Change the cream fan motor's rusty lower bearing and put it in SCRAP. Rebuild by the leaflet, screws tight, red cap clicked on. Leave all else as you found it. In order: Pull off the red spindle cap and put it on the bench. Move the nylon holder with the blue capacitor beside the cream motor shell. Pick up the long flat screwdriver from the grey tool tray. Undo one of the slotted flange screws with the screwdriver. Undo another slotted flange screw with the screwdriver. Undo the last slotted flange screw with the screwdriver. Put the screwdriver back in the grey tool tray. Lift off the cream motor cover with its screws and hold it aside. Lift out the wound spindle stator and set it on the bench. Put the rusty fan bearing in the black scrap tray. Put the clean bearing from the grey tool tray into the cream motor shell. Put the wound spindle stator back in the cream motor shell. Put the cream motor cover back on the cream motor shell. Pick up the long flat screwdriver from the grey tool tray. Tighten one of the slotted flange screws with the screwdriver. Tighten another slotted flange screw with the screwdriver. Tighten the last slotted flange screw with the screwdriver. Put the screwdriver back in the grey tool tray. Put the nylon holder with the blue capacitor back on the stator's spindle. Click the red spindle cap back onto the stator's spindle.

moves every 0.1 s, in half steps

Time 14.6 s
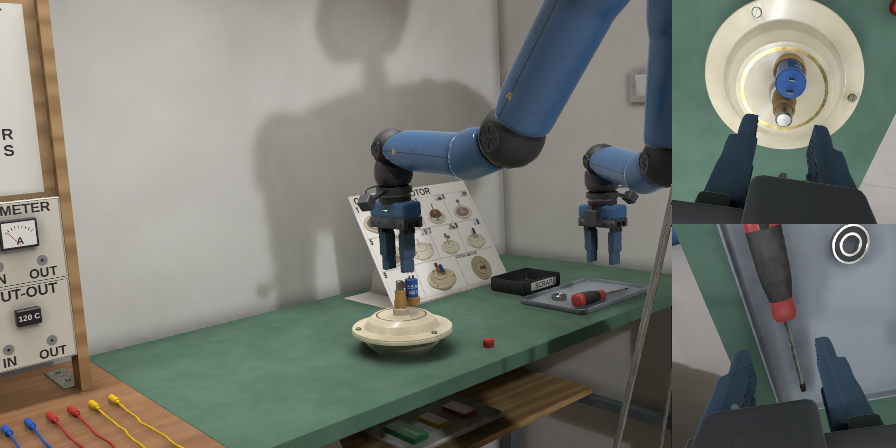C507 R648583652500600499444500583048e648521572 L524567590500600500561500421040e563503520

L501518502
L501536502500498500500
L500544500
L500544500
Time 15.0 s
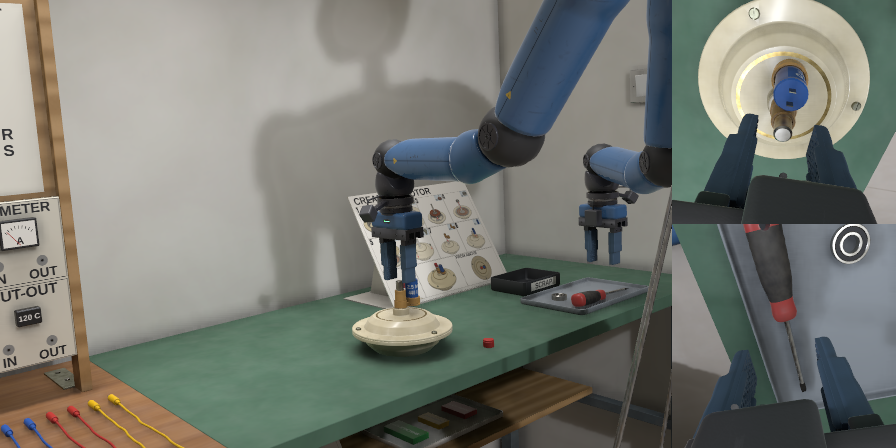C507 R648583652500600499444500583048e648521572 L524573590500600500562500422040e563503521

L502540499
L502534499
L500518500
L500504500
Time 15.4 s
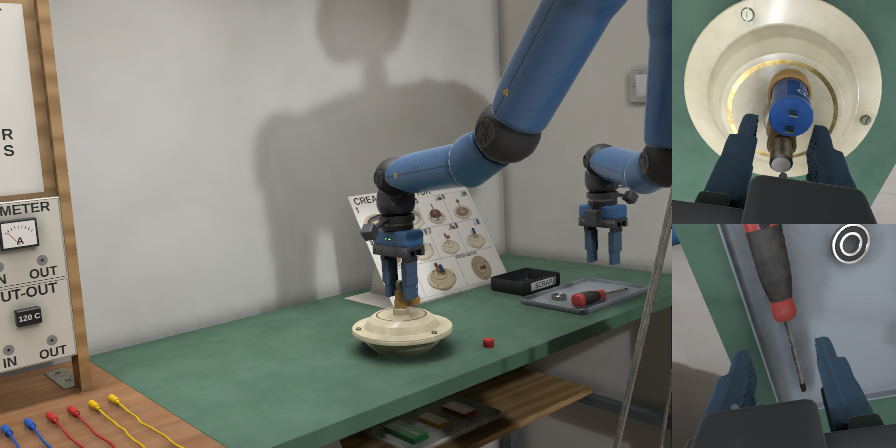C507 R648583652500600499444500583048e648521572 L524580590500600500562500421040e562502522

L500500500
L502500499500500500460
hold
hold
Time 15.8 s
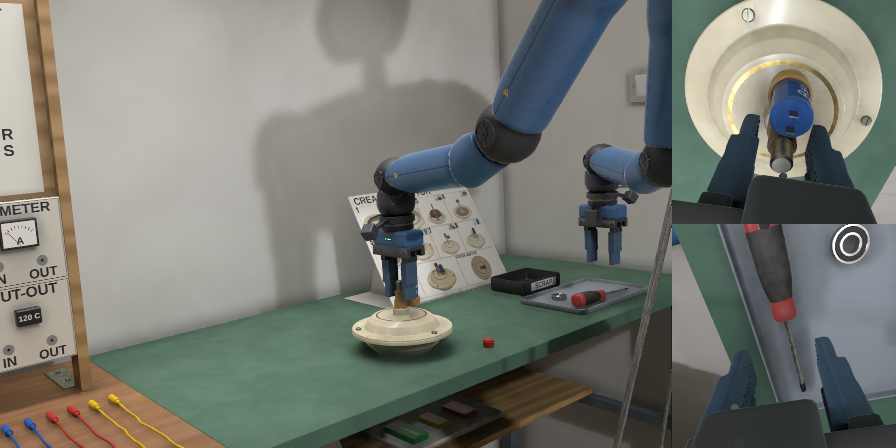C507 R648583652500600499444500583048e648521572 L525580590500600500562500422030e562502522

L500500500
hold
hold
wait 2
R492518495500498500494 L500478500
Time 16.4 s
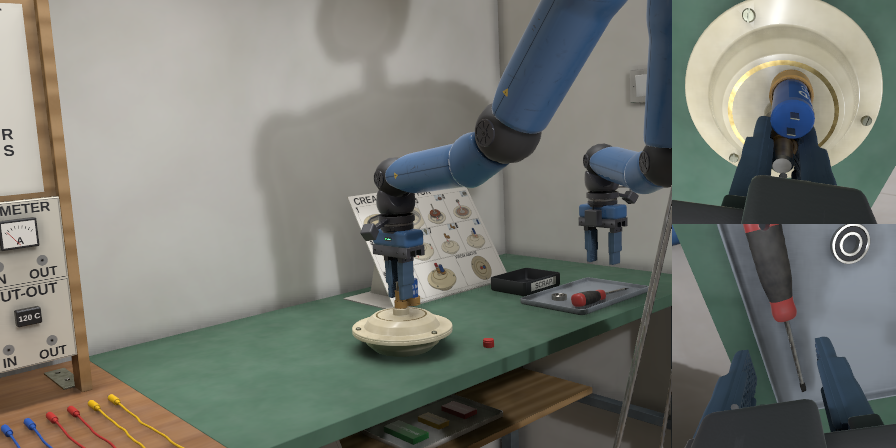C507 R648583652500600499444500583048e648521572 L525580590500600500562500421020e562502522

R485538491501496502500 L500454500
R482554488503494501500 L500440500
R481560489502494499500 L501438497
R486554493500496500500 L497440485
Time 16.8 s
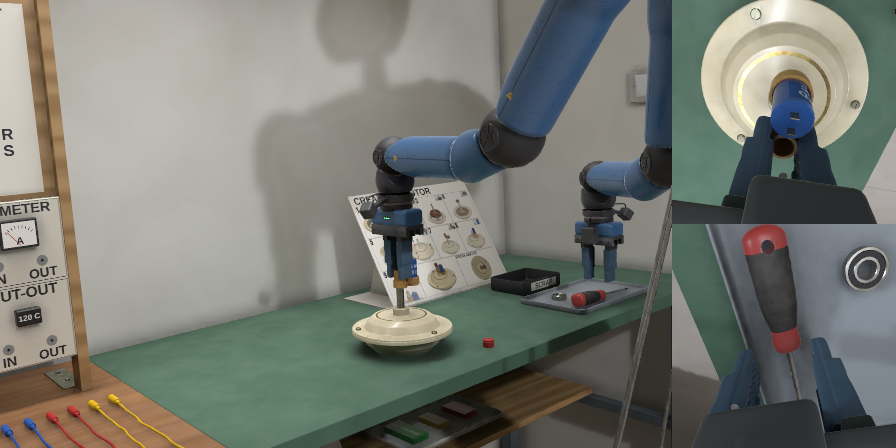C507 R645592650500600500441500581042e647521571 L524570590500600500562500422020e563504520

R493546497 L494450468
R499540498 L489486436
R499532498 L484524406
R499516498 L482550395
